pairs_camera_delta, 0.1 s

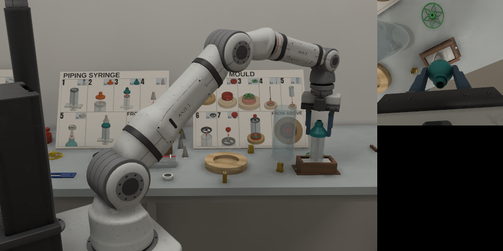R 404 18 1295, 2 95 30, 93 9 -36, 51. Base. Camera 1405, -1 -95 -30

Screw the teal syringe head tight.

position x=+0 y=+0 z=+0 rotation rx=-0.1 ry=+0.4 rz=+0.2 grip=+10 | base forward=+0 left=+0 turn_left=+0.0
